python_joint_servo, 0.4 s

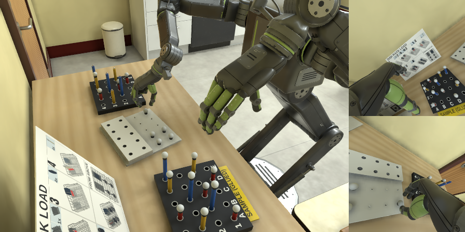R joints 98 33 -114 109 -128 76 -75, 510 -137 61, -1 0 -100, 94 -33 -1, 26, tips 15 26 125, 24 67 125, 6 68 125, -10 40 66, -22 39 60. L joints 104 67 -64 97 -98 96 -152, 477 370 359, 0 0 -100, -100 0 0, 96, tips 15 12 123, 21 -106 124, 4 -106 125, -13 -107 122, -28 -104 102. Torso joints 372. Base. Camera 736 717 678, -30 -73 -61, -93 38 0
right.servo_j([1.710, 0.580, -1.986, 1.904, -2.228, 1.322, -1.305])
right.gripper.move(0.026)
right.move_thumb(0.015, 0.026, 0.125)
right.move_index(0.024, 0.067, 0.125)
right.move_middle(0.006, 0.068, 0.125)
right.move_ring(-0.010, 0.040, 0.066)
right.move_little(-0.022, 0.039, 0.060)
left.servo_j([1.818, 1.166, -1.114, 1.701, -1.713, 1.677, -2.651])
left.gripper.move(0.096)
left.move_thumb(0.015, 0.012, 0.123)
left.move_index(0.021, -0.106, 0.124)
left.move_middle(0.004, -0.106, 0.125)
left.move_ring(-0.013, -0.107, 0.122)
left.move_little(-0.028, -0.104, 0.102)
torso.move(0.372)
base.move(0.000, 0.000, 0.000)

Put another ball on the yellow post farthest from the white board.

right.servo_j([1.690, 0.570, -2.007, 1.893, -2.253, 1.305, -1.283])
right.move_index(0.024, 0.068, 0.125)
right.move_ring(-0.010, 0.040, 0.065)
right.move_little(-0.021, 0.039, 0.060)
left.servo_j([1.810, 1.173, -1.116, 1.710, -1.714, 1.668, -2.648])
torso.move(0.376)
